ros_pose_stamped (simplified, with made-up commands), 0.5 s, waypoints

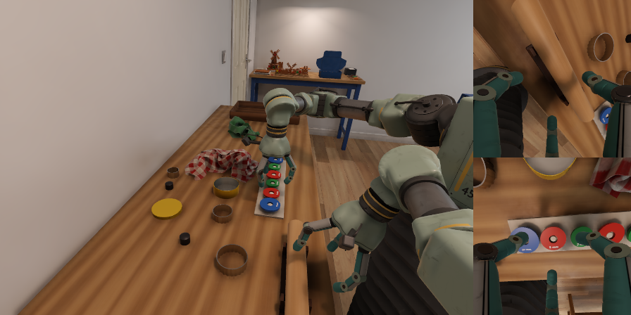R 362 -411 86, 0 0 -100, -85 -52 0, 80, tips 0 -48 147, 41 24 147, -41 24 147. L 374 -79 93, 36 -17 -91, 83 -39 40, 98, tips 0 58 147, 49 -28 147, -49 -28 147. Base. Camera 646 235 513, -22 -86 -46, -97 24 3
right_pose: {position: {x: 0.3624, y: -0.4113, z: 0.0857}, orientation: {x: -0.872, y: 0.490, z: 0.000, w: 0.000}}
right_gripper: {position: 0.0799}
right_thumb: {thumb_x: 0.0000, thumb_y: -0.0482, thumb_z: 0.1468}
right_index: {index_x: 0.0415, index_y: 0.0238, index_z: 0.1467}
right_middle: {middle_x: -0.0415, middle_y: 0.0238, middle_z: 0.1467}
left_pose: {position: {x: 0.3738, y: -0.0785, z: 0.0932}, orientation: {x: 0.826, y: 0.524, z: 0.110, w: 0.175}}
left_gripper: {position: 0.0982}
left_thumb: {thumb_x: 0.0000, thumb_y: 0.0580, thumb_z: 0.1466}
left_index: {index_x: 0.0490, index_y: -0.0284, index_z: 0.1468}
left_middle: {middle_x: -0.0490, middle_y: -0.0284, middle_z: 0.1468}
base: {forward: 0.0000, left: 0.0000, turn_left: 0.000}

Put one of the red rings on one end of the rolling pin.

right_pose: {position: {x: 0.3636, y: -0.4141, z: 0.0643}, orientation: {x: -0.872, y: 0.490, z: 0.000, w: 0.000}}
right_gripper: {position: 0.0800}
right_thumb: {thumb_x: 0.0000, thumb_y: -0.0480, thumb_z: 0.1468}
right_index: {index_x: 0.0419, index_y: 0.0239, index_z: 0.1467}
right_middle: {middle_x: -0.0419, middle_y: 0.0238, middle_z: 0.1467}
left_pose: {position: {x: 0.3824, y: -0.0836, z: 0.0749}, orientation: {x: 0.826, y: 0.524, z: 0.110, w: 0.175}}
left_gripper: {position: 0.0987}
left_index: {index_x: 0.0494, index_y: -0.0285, index_z: 0.1467}
left_middle: {middle_x: -0.0494, middle_y: -0.0285, middle_z: 0.1467}
base: {forward: 0.0001, left: -0.0001, turn_left: 0.000}
